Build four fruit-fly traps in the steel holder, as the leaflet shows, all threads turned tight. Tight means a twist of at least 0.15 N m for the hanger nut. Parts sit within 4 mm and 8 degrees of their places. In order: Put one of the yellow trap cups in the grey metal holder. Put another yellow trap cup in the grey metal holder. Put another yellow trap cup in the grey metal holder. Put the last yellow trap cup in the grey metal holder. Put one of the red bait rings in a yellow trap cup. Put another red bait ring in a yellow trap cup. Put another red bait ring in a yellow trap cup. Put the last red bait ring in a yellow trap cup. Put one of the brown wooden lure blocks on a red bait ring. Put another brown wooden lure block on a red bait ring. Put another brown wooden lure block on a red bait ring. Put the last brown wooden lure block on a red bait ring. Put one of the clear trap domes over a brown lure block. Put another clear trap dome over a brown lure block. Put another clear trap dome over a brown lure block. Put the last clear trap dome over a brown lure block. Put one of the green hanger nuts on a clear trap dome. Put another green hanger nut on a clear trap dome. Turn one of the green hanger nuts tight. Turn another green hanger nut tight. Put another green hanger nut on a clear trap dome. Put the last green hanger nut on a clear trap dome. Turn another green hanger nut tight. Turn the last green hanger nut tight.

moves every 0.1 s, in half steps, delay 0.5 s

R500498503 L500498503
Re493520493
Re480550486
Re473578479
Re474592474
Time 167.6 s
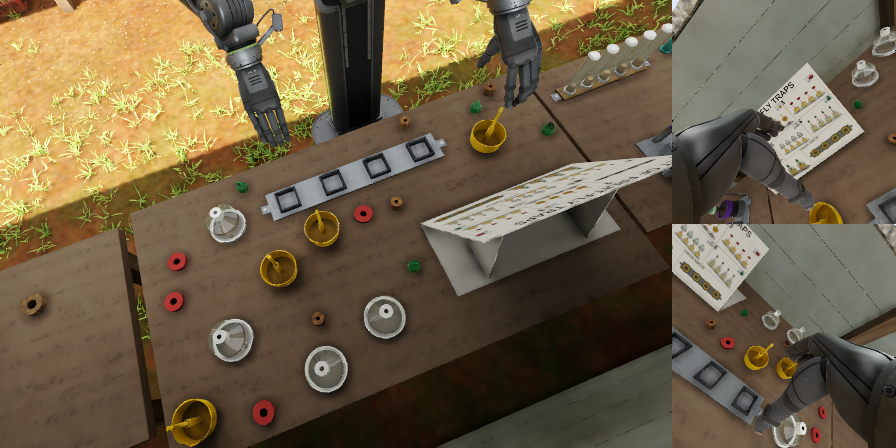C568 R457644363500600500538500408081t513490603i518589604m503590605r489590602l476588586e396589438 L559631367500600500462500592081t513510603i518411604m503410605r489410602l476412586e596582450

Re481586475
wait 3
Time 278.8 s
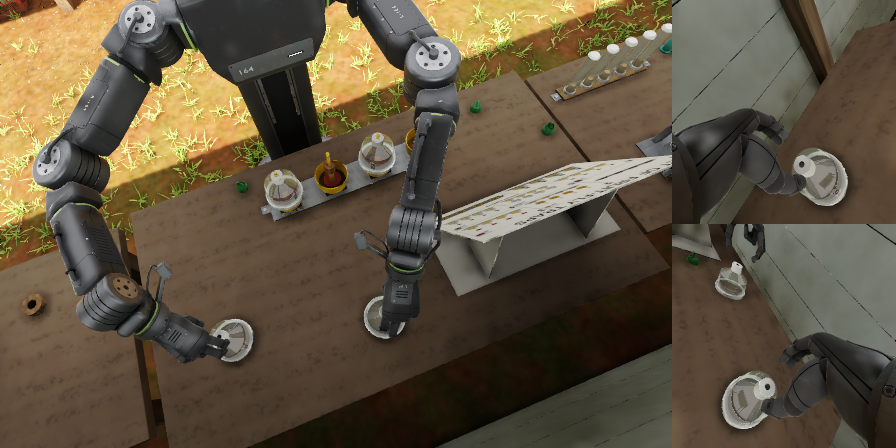C568 R423679263506600507580500441051t513507604i520571605m506571605r492534555l482533550e362639336 L509679275492600501507500600050t513492604i520429605m505429605r492466555l482468550e530628372

R500522503t499504500i500495500m500495500 L499524504i500505500m500505500
R500514503t499504500i500496500m500495500 L499514504t500497500i500505500m500505500
Rt500504500i500496500m500495500 Lt500496500i500505500m500505500
Rt500504500i500496500m500495500 Lt500496500i500505500m500505500
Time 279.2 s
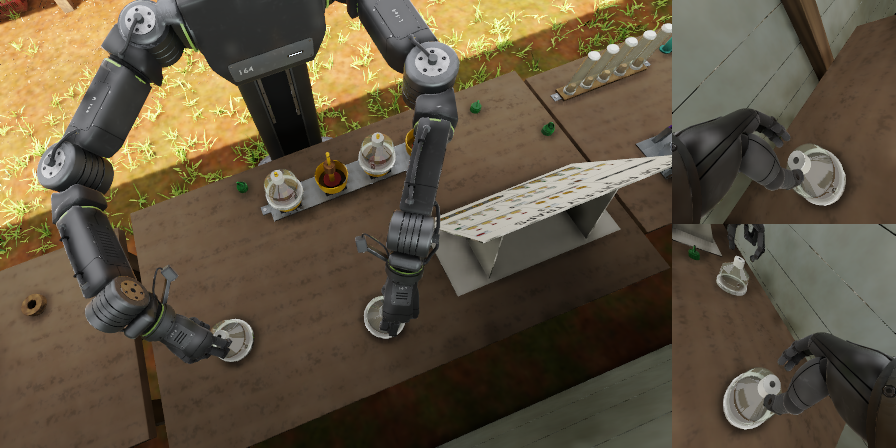C568 R424686263505600507581500441038t513514604i520564605m506564605r492534555l482533550e363642336 L509686276491600500506500600036t513485604i520436605m505436605r492466555l482468550e529632372

Rt500504500i500496500m500495500 Li500505500m500505500
Rt500504500i500496500m500495500 Lt500499500i500505500m500505500
Rt500499500i500496500m499500500 Lt500497500i499501500m500501500
Ri500495500m500501500 Lt501492498i499502499m500502499r500499498l500499498
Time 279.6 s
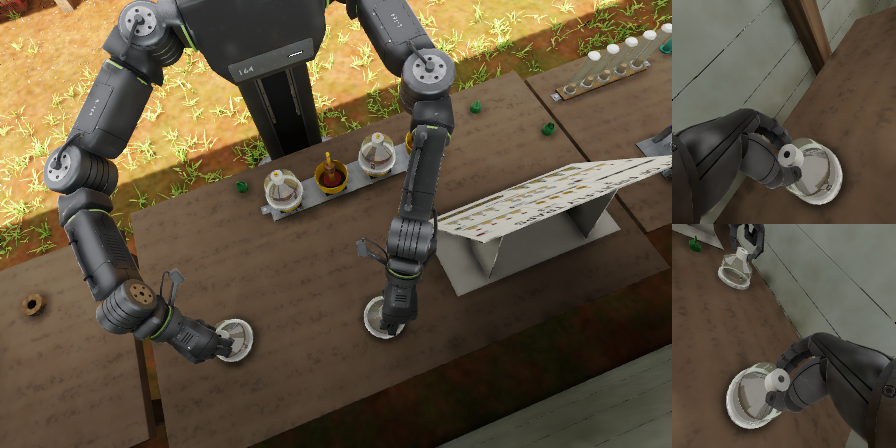C568 R424690263505600507581500441028t512518604i520558605m506558605r492534555l482533550e363643336 L509690276491600500506500600027t513481604i520442605m505442605r492466555l482468550e529634372

Rt500504499i500499500m500498499 Lt501489498i499502499r500500497l501500498
Rt501510498i499499499m500495498r500500499l500500499 Lt501489497i500505498m500505498l501500498
Rt501509499i499500499m500496499r500500497l500500498 Lt501490498r500500498l501499498
Rt500507499 Li499506499r500500498l501500498
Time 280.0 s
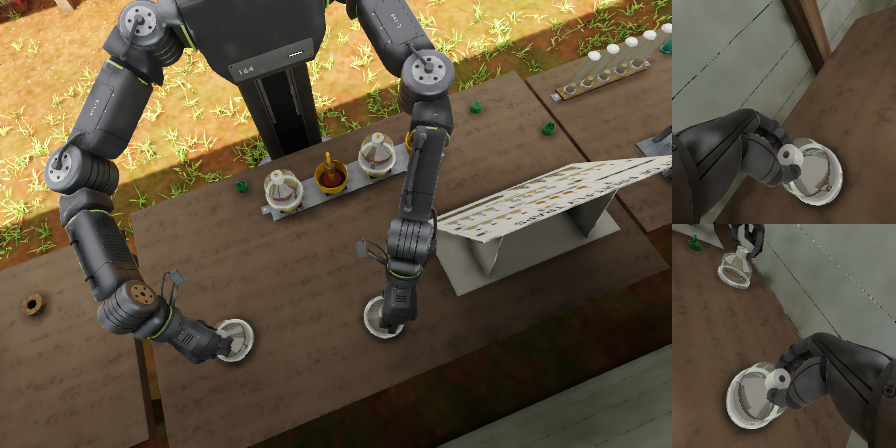C568 R424690263505600507581500441023t513520605i520555605m506555606r492534555l482533550e363643336 L509690276491600500506500600023t512481605i520446606m505446606r492466555l482468550e529634372

Ri500497499l501500498 Lr500500498l500500498
Rt500507498m500495498r500500498l501501498
Rr500500498 Lr500500498l500500498
Rr500500498l500500498
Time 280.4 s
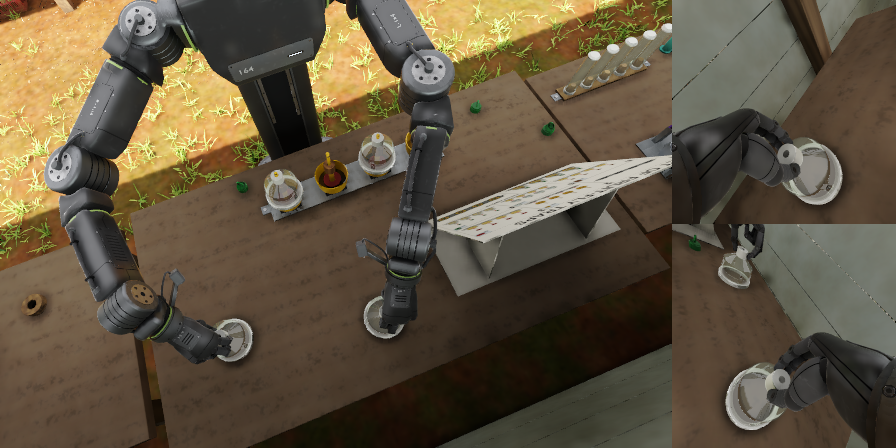C568 R424690263505600507581500441021t513520604i520554605m505555605r492534555l482533549e363643336 L509690276491600500506500600021t513478604i520445605m505445605r492466553l482467548e529634372

Rt500508499r500501498l500500498
Lr500499498l500499499
R502494504 L501496506
R501482506r500501499 L501484506
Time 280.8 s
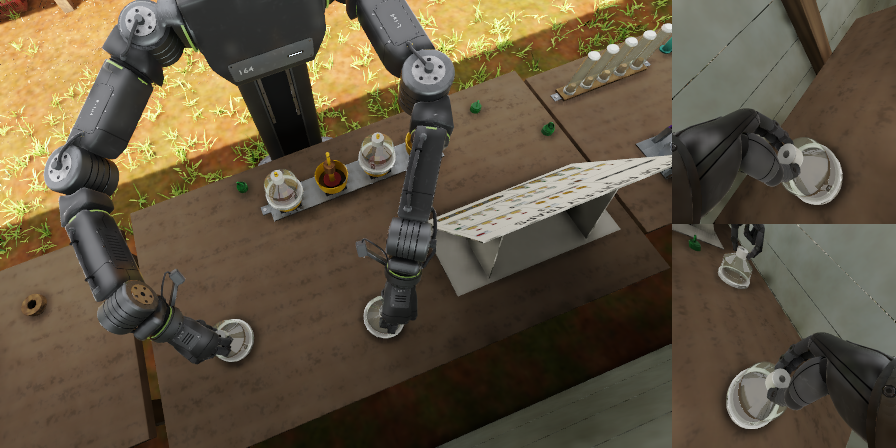C568 R424690263505600507581500441021t513521604i520554605m506555605r492534551l482534546e363643336 L509690276491600500506500600021t513479604i520445606m505445605r492466550l482467545e529634372

R502466511500498500500t500509498l500501499 L500468510
R505442531500494500500r500501499 L496446524e530464513
R509426553500490500500r500501499 L491430545500502500500e550450523
R513422582498484499500i499496499m499494498e453468518 L482418571500504500500
R517424608500476500500t500510497r500500499 L479418593500506500500
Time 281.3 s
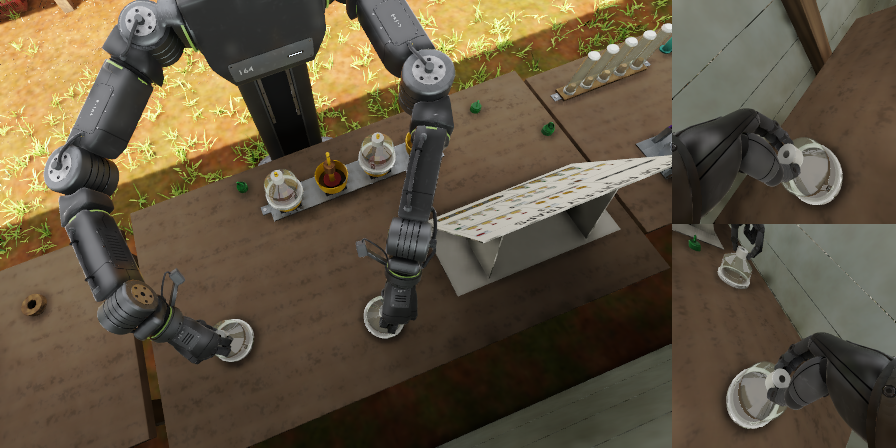C568 R424689263505600507581500441021t513521605i520554605m506555605r492535550l482534545e363643336 L509689276491600500506500600021t513479604i520445606m505445605r492466548l482466544e529634372

R522434625500470500500l500500499 L477420609502508501500
R525440632502466501500r500500499 L478422614500510503500
R526444633500466500500t500509498 L479424617502510501500
R526446633503464500500 L482426617502512501500
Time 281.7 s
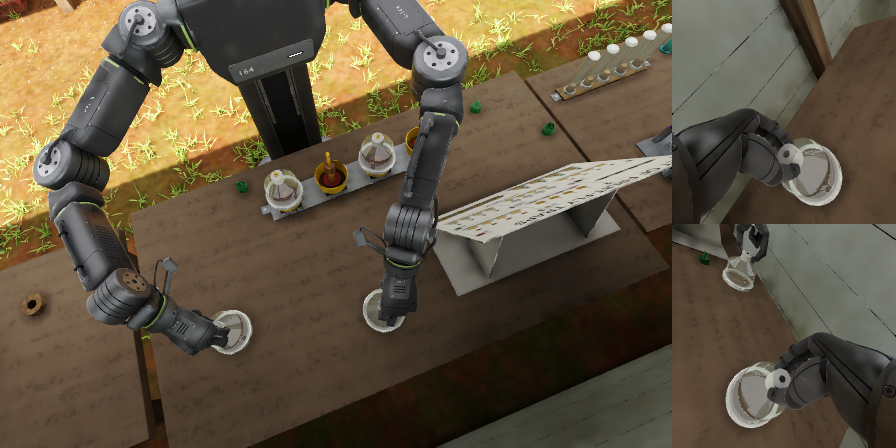C568 R425677272505600507585500447021t513521605i520554605m505555605r492536548l482535544e358639338 L507677283492600500507501600021t513479604i520445606m505445605r492466548l482466544e537626376

R526442633503462500500 L482426617502514501500
R524440629503462500500 L484426613502516501500e543464567
R523436617502464501500 L488430604502516501500e535466561
R521434603502468501500 L492438595503514500500e530472558
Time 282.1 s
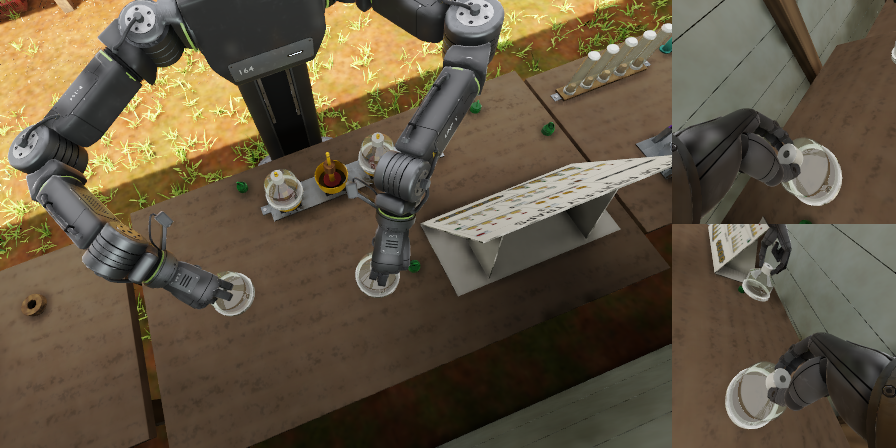C568 R429668291503600507592500461021t513521604i520554605m505555605r492536547l482535543e349635343 L504666299492600500511501599021t513479604i520445606m505445605r492466548l482466544e550617387

R517438583503472500500 L495448580503514500500e524480549
R515448566503476500500 L498456565502512501500e518488540
R510460549501482498500e507482493 L498466548502510501500e512490528
R508470535500488500500e503480495 L499476533
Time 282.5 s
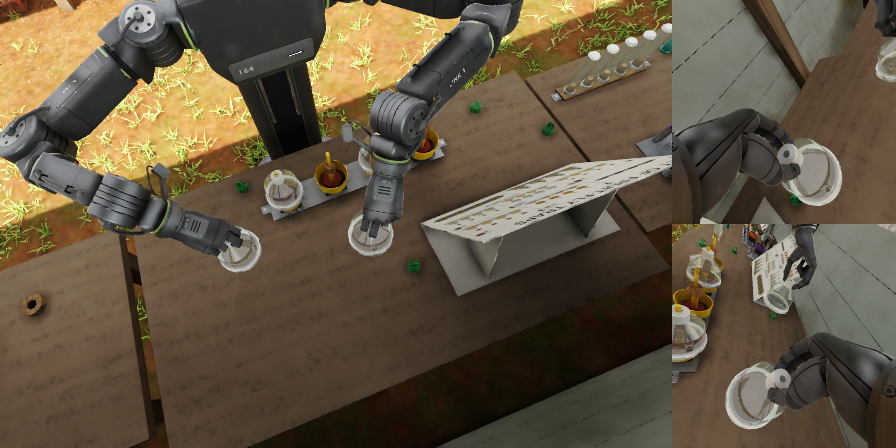C568 R434657314501600507599500483021t513521604i520554605m505554605r492536547l482535543e346632345 L502653320491600500520501598021t513479604i520445606m505445605r492466548l482466544e558611399

hold
R502492511 L500492510
hold
hold
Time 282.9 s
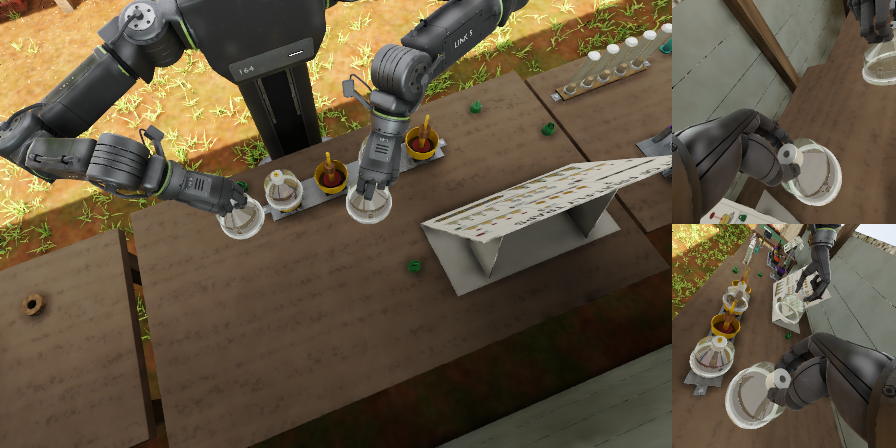C568 R436649325500600508600500496021t513521604i520554605m505554605r492536547l482535543e347629344 L501646330491600501527501596021t513479604i520445606m505445605r492466548l482466544e562609407

hold
B499501504
B498504516
B495509533
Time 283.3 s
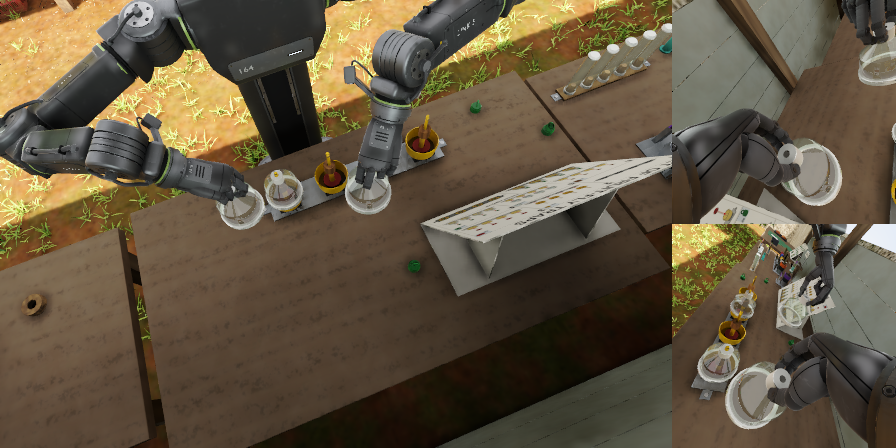C568 R436647326500600508600500498021t513521604i520554605m505554605r492536547l482535543e347627344 L501644331491600502527501596021t513479604i520445606m505445605r492466548l482466544e563608408

R504496505500500500500 Lt500491498r500499499l500499499 B492513548
R507496507t499509498 B490516558
B490517564
L498498503 B490518565
B490516561
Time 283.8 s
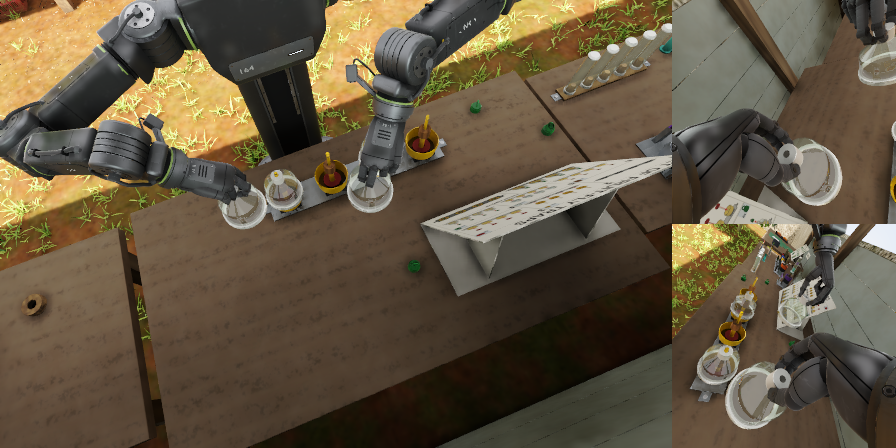C568 R442648327500600508600500503021t513521604i520554605m505554605r492536547l482535543e353627341 L507644336492600502522500597021t513479604i520445606m505445605r492466548l482466544e566608416

B491514551
B494510538
B497506521
hold
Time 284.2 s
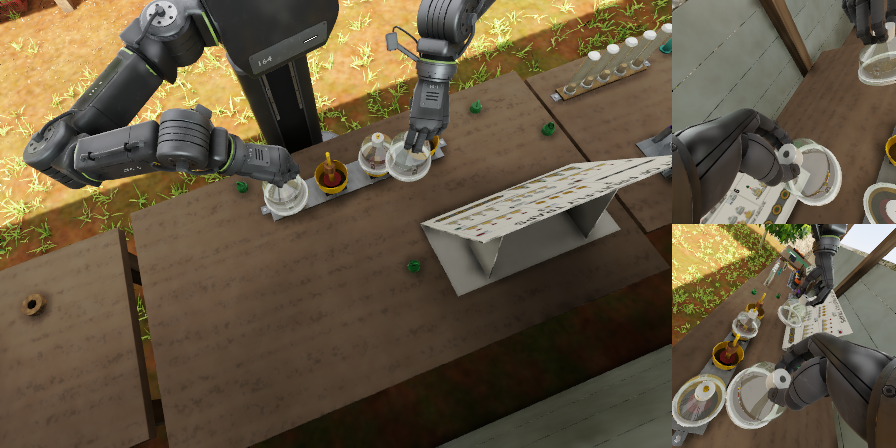C568 R466647336498600508598500519021t512521604i520554605m505554605r492536547l482535543e378627334 L528644355491600500506501600021t512479604i520445606m505445605r492465547l482465543e572608447

hold
hold
hold
hold
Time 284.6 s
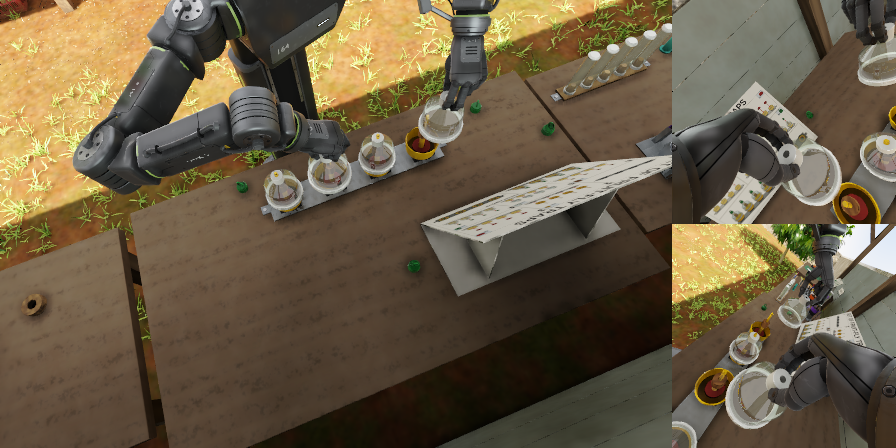C568 R485647347497600507594500533021t512521604i520554605m505554605r492536547l482535543e394627331 L543644375491600498492501600021t512479604i520445606m505445605r492465547l482465543e574608467

hold
hold
hold
R498496510500496500500 L495498507
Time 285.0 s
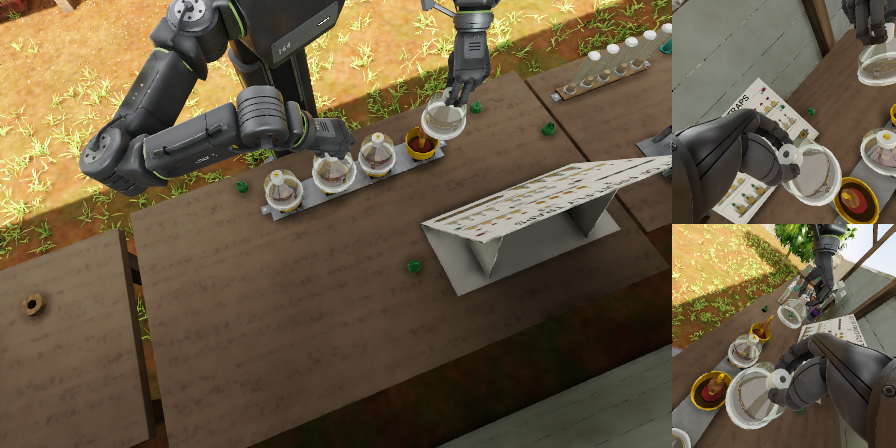C568 R484647346497600508594500533021t512521604i520554605m505554605r492536547l482535543e394627331 L543645373491600499492500600021t512479604i520445606m505445605r492465547l482465543e574608467

R497494525500490500500e504492498 L490498515500498500500
R491492540500482500500e501486498 L484500526
R486494551500476500500e506488499 L480502535
R481494555500470500500e501494498 L476504542500498500500
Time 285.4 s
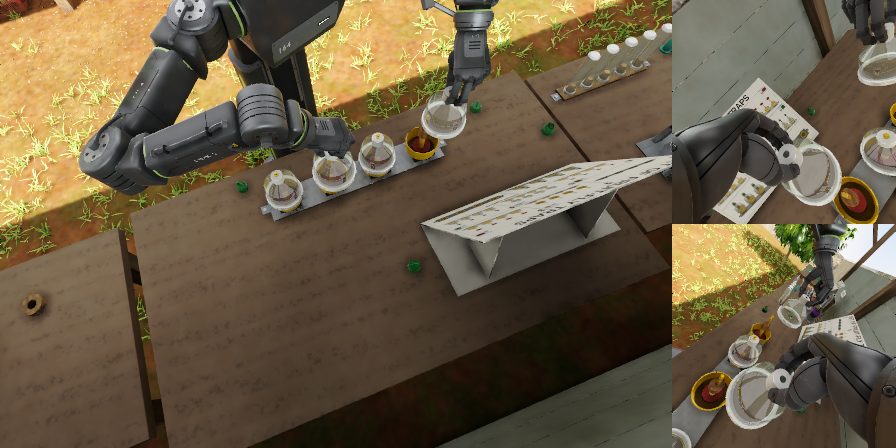C568 R484647346497600508594500533021t512521604i520554605m505554605r492536547l482535543e394627331 L543644374491600499492500600021t512479604i520445606m505445605r492465547l482465543e574608467

R479494554500470500500 L476504542
R480496549500472500500 L480508535502498501500
R482500539500476500500 L486512527
R488508528500484500500 L491514516
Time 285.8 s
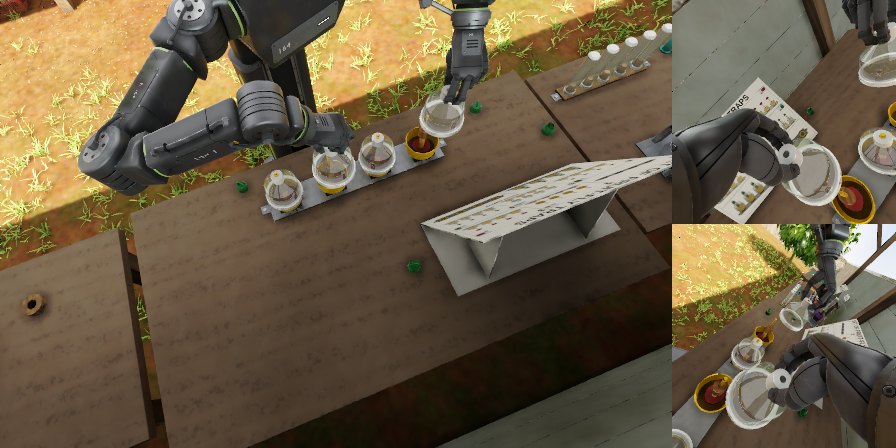C568 R483647350497600508592500539021t512521604i520554605m505554605r492536547l482535543e394626331 L541645376491600499491500600021t512479604i520445606m505445605r492465547l482465543e574608470

R491514516500490500500 L494514508
R496512509
R497506505502498501500 L499504502t502491498i500505498r499499500
hold
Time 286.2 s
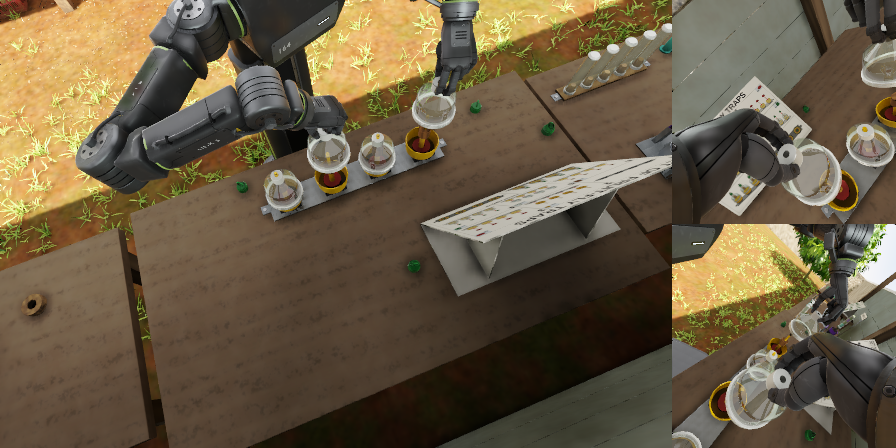C568 R480646359496600506584500554021t512521604i520554605m505554605r492536547l482535543e394625331 L538646382491600499490500599021t512479604i520445606m505445605r492465547l482465543e574608474

hold
hold
hold
R499500502
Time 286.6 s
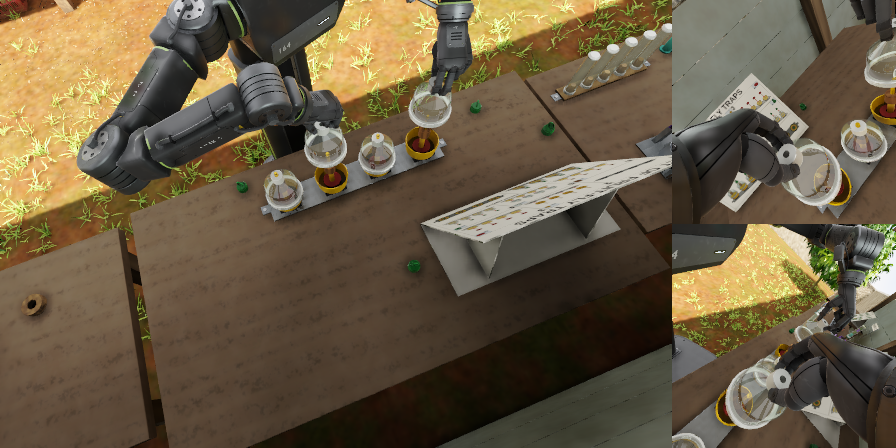C568 R479648361495600506581500559021t512521604i520554605m505554605r492536547l482535543e394626331 L537648384491600499490500599021t512479604i520445606m505445605r492464547l482465543e574609474

L497498500
R498500499
hold
hold
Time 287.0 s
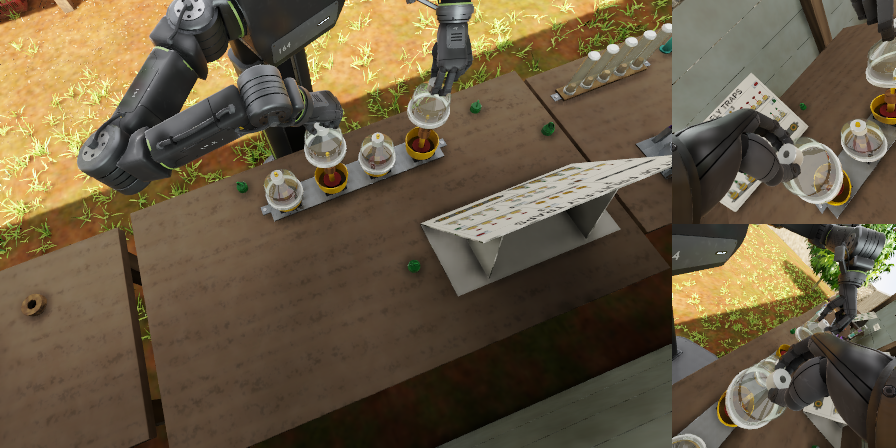C568 R479648361495600507581500559021t512521604i520554605m505554605r492536547l482535543e394626331 L537648383491600499490500599021t513479604i521445605m505446605r491464547l482465543e574609474

hold
R500516507497500498500 L500516503500500497500
R503534510 L501536506501500496500
R501562508497500498500 L503564507
R501580506 L502582504
R499588504 L500592503501500498500e505536493
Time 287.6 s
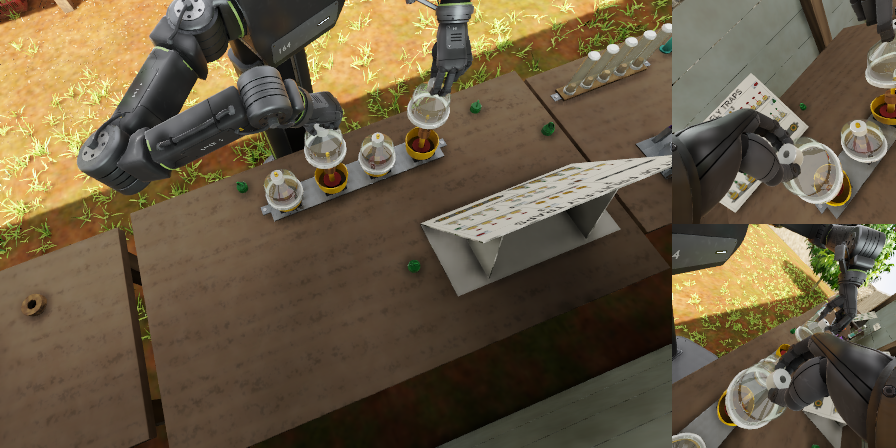C568 R479648361495600507581500559021t512521604i520554605m505554605r492536547l482535543e394626331 L537648383491600499490500599021t513479604i521445605m505446605r491464547l482465543e574609474

R499586502 L499586502e502534490
R499572502 L499572502e503528492
R499558502 L499558502
R498548503 L499548502
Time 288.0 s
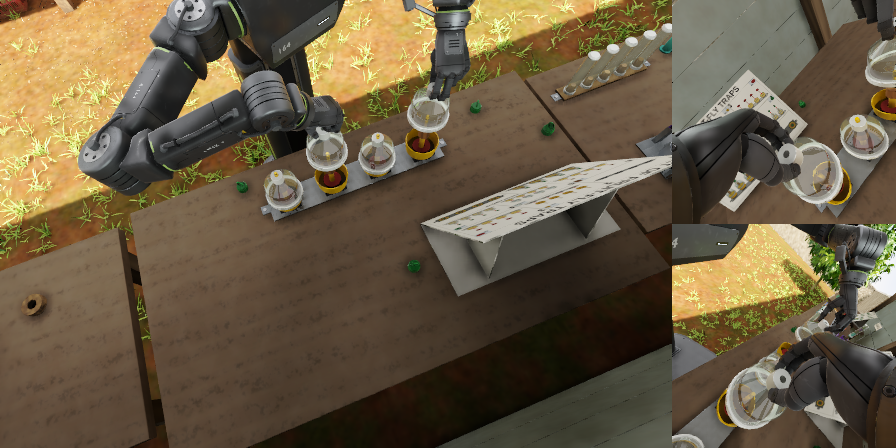C568 R479657362496600505581500559021t512521604i520554605m505554605r492536547l482535543e393629332 L538657384493600500490499599021t513479604i521445605m505446605r491464547l482465543e575613474

R499542502 L499544502
R499534502 L499534502
R499524502 L499524502
hold
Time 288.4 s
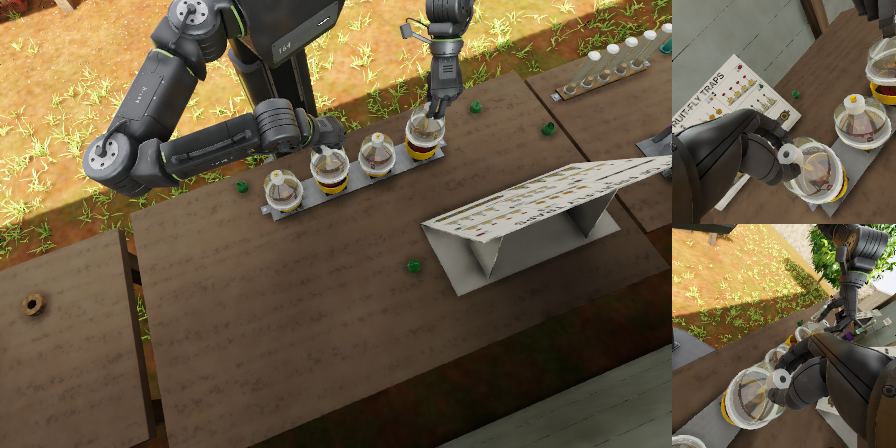C568 R480670362496600506581500559021t512521604i520554605m505554605r492536547l482535543e391633333 L538670384493600500490499599021t513479604i521445605m505446605r491464547l482465543e575618473

hold
R499500502
hold
hold
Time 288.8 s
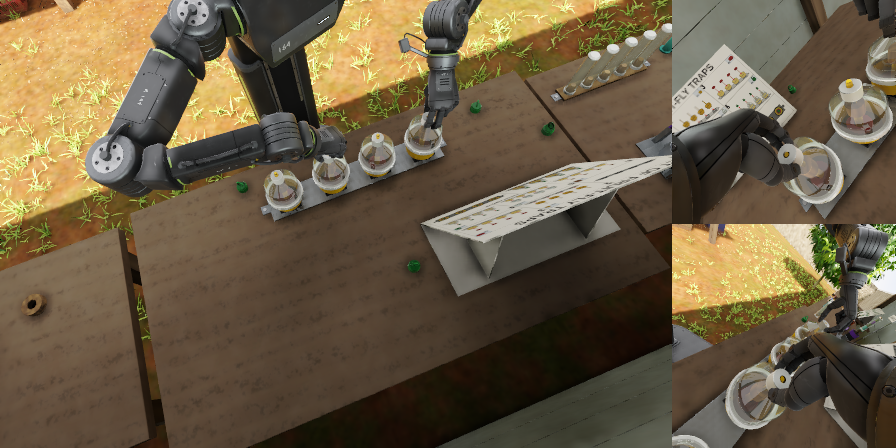C568 R479677362496600505581500559021t512521604i520554605m505554605r492536547l482535543e391636334 L538677384493600500490499599021t513479604i521445605m505446605r491464547l482465543e576622472

R499498502t500505499i500498500m500497499 Lt500495499i499502499m500502499
R499496502t499500500i500499500m500499500 L499496502t499500500i500501500m500501500
R499492502t500499500i500501500m500501500 L499492502t500501500i500499500m500499500
R499486502t500499500i500502500m500502500 L500486503t500502500i500498500m500498500
R501478498t500498500i500503500m500503500 L505478503i500497500m500497500
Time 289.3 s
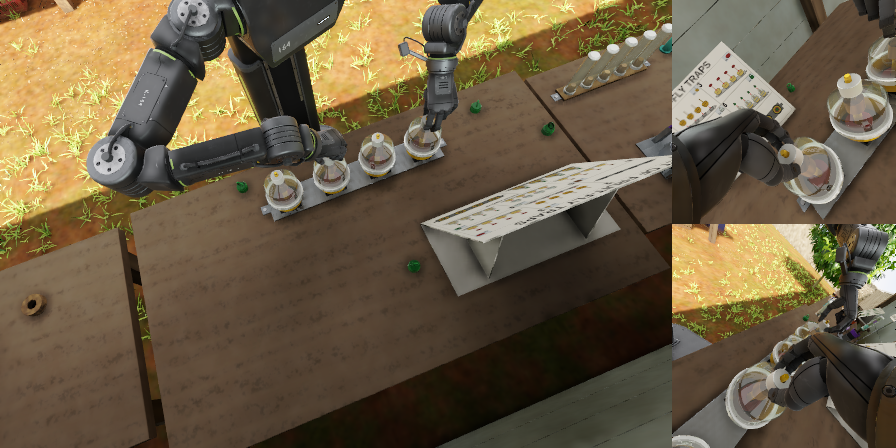C568 R479677362496600505581500559021t512521604i520554605m505555605r492536547l482535543e391636334 L538677384493600500490499599021t513479604i521445605m505446605r491464547l482465543e576622472

R506474492500504500500t500497500i500503500m500503500 L515470503t500502500i500497500m500497500
R518480474498510499500t500492500i500509500m500509500r500500501l500499503 L543476505500498500500t500507500i500492500m500491500r500502502l500501503
R532496454498516499500t501488500i500514500m500514500r500497503 L571490506t500512500i500487500m500486500r500502503
R547520433498524499500t501491500i500513500r500498505l501499505 L602512508500496500500t500510500r500502506l500501505
R560540418498528499500r500499503 L621532509i499493500
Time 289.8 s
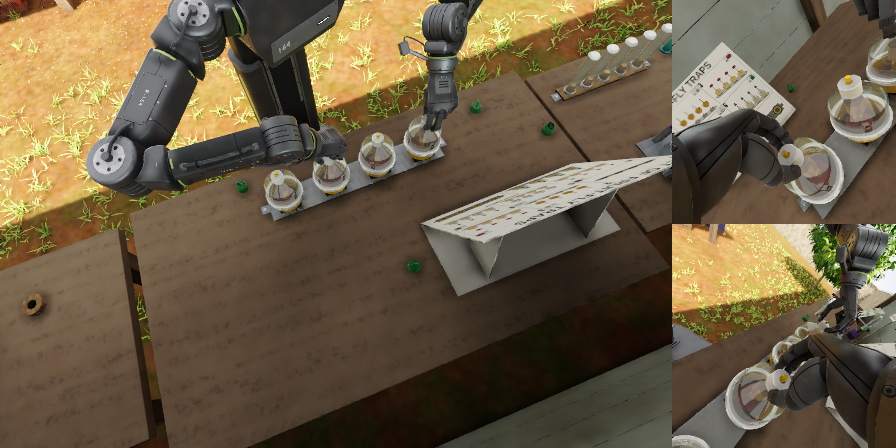C568 R479676362496600505581500559025t512519604i520556605m505557605r492536547l482535543e391635334 L538676384493600500490499599026t513481605i521443605m505443605r491464547l482465543e576621473

R567552408496532499500r500500502l500500502e545518488 L633544513500494497500e500512532
R569556405496534499500r500500502l500500501 L636546515500494497500r500500502l501500501
R573550402494536498500l500500501 L637544518500492497500l501500501
R576544402495536497500r500500502 L635542519501492496500r500500502
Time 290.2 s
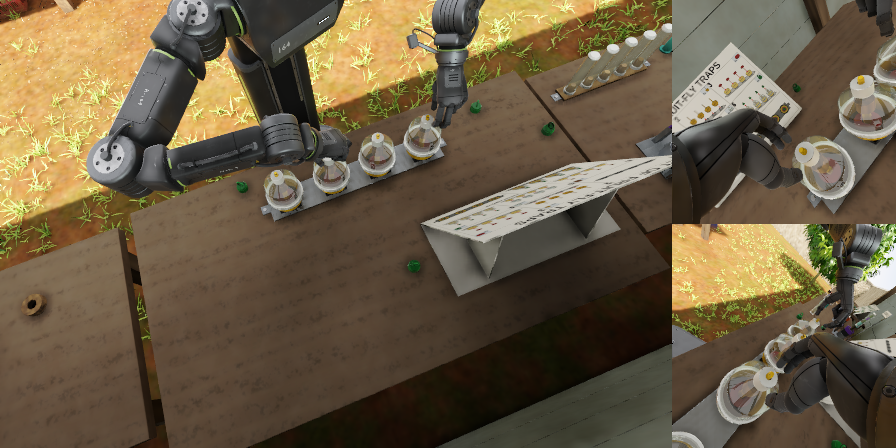C568 R484674355497600505585500552048t512508605i520569605m505569606r492534550l482534546e393636333 L548673384493600500489499599047t512491605i521431605m505431605r491466551l481466546e575621478

R580538400495538497500r500500502l500500501 L637540520499490494500
R582534401494538498500 L638538523499490494500l500501501
R583528402494538498500 L636538525499488494500
R584524405494538498500l500499501 L635536527501488496500e502518477
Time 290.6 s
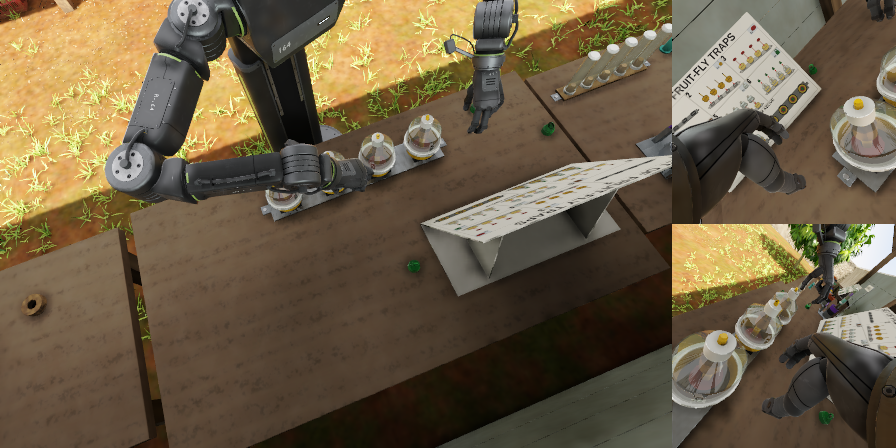C568 R496683339498600504594501535052t513507604i520571605m505572605r492534553l482534548e402639331 L571681386493600500486499599052t512493605i520429605m505429605r491466554l482466549e575623483

R580522414496536499500e594504502 L627530528501486496500
R574520425496532499500 L616526530500486493500
R565520443496526499500 L594522529500486493500
R554518457494520498500 L574520527500486493500
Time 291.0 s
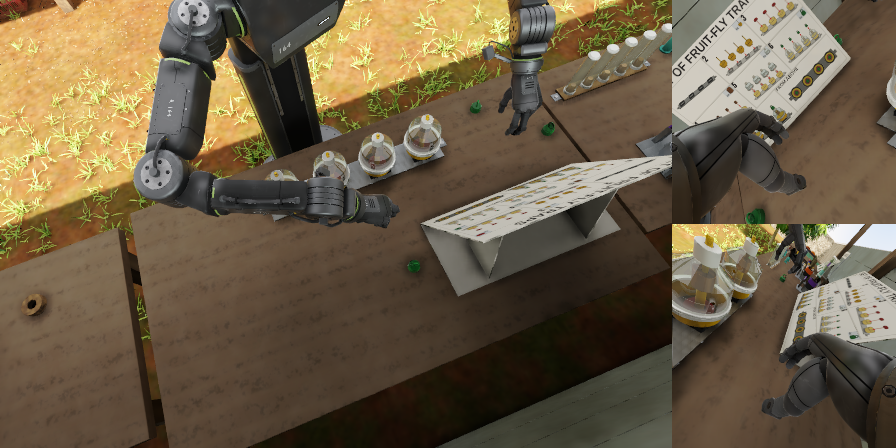C568 R510689322499600503599500515052t513507604i520571605m505572605r492534555l482534549e414643330 L595688389495600500480499598052t512493605i520429605m505429605r491466556l482467550e575627483

R536520474496514499500 L548520519501488496500
R520520485 L526520511
R507516493498504499500 L511514505
R501508498 L502506504
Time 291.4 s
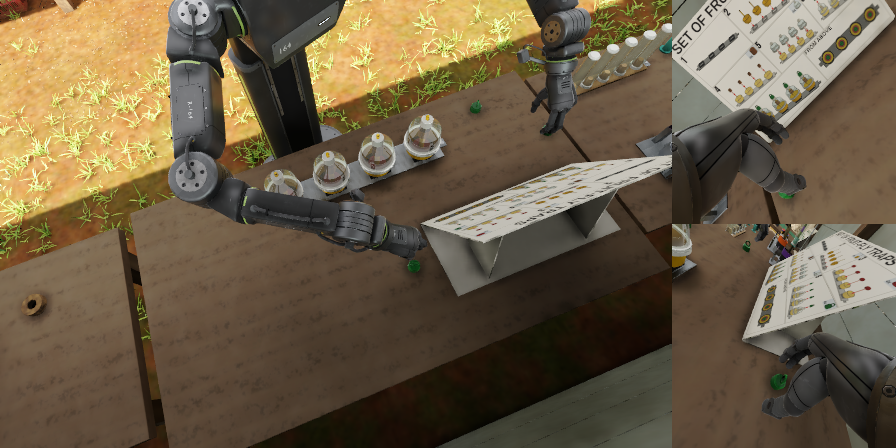C568 R523693308499600502600501496052t513507604i520571605m505572605r492534555l482533550e429644330 L615693394498600500472500596052t512493605i520429605m505429605r491466556l482467550e575629479

hold
hold
hold
hold
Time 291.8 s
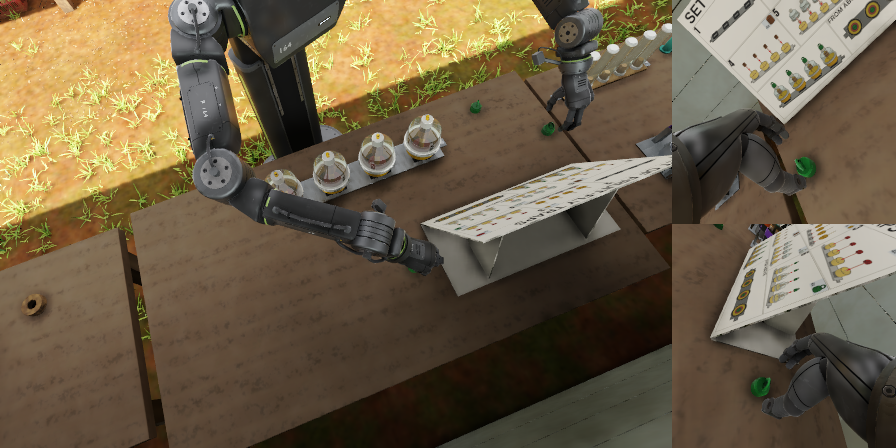C568 R528696304500600500599501490052t513507604i520571605m505572605r492534555l482533550e435645332 L622697396499600500468500595052t512493605i520429605m505429605r491466556l482467550e575632477

hold
hold
L496496499
R496498499
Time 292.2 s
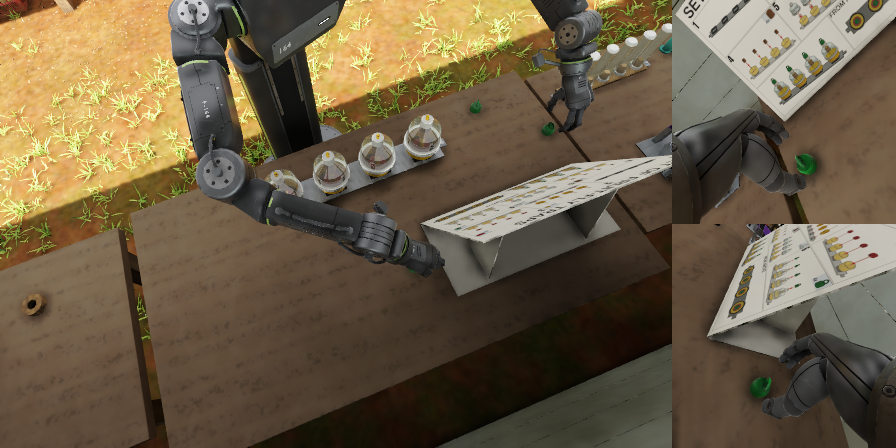C568 R528697304500600500599500489052t513507604i520571605m505572605r492534555l482533550e435645332 L622697396500600500467500595052t512493605i520429605m505429605r491466556l482467550e575632477

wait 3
L497498500
hold
R498504503t500505500i500495500m500495500 L497506500t500495500i500505500m500505500
R499518504 L497518500
R499532504t500505500i500495500m500495500 L497532500t500495500i500505500m500505500
R499544504t500504500i500495500m500495500 L497542500t500496500i500505500m500505500
R499546504t500504500i500495500m500495500 L497544500t500496500i500505500m500505500
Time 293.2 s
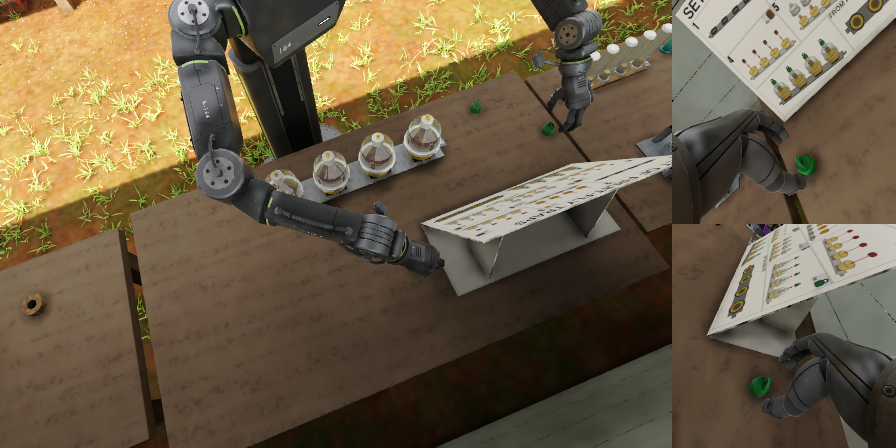C568 R528697304500600500599500489052t513507604i520571605m505572605r492534555l482533550e435645332 L622697396500600500467500595052t512493605i520429605m505429605r491466556l482467550e575632477

R499542504t500504500i500495500m500494500 L497540500t500496500i500505500m500505500
R499530502t500504500i500495500m500494500 L498530503501500498500t500496500i500505500m500505500
R496518502t500504500i500495500m500494500 L497518500t500496500i500505500m500505500
R497508500t500504500i500495500m500494500 L497508500t500496500i500505500m500505500
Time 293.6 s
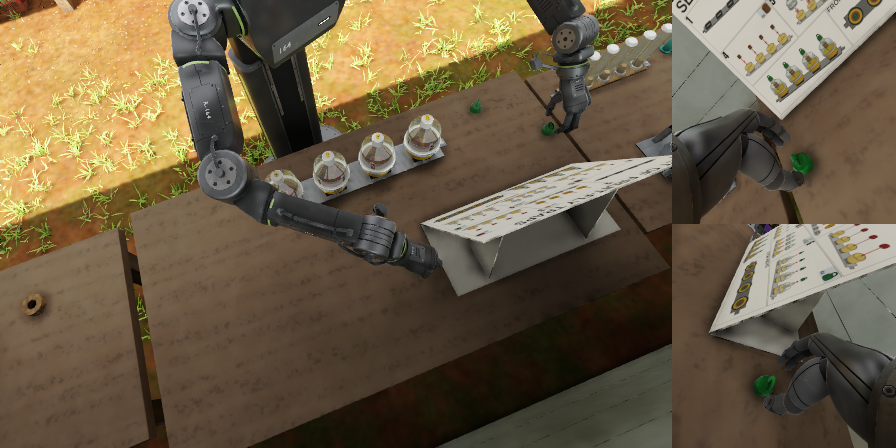C568 R528701304500600500599500489041t513512605i520566605m505566606r492534555l482533550e436647333 L622702396500600500467500595041t513488605i520435605m505434605r491466556l482467550e575634476

Rt500504500i500495500m500494500 Lt500495500i500505500m500505500
R499500502t500505500i500495500m500494500 Lt500495500i500505500m500505500
Rt499500500i500495500m500499500 Lt500495500i500505500m500505500
Ri500495500 Lt500497499i500501499m500501499
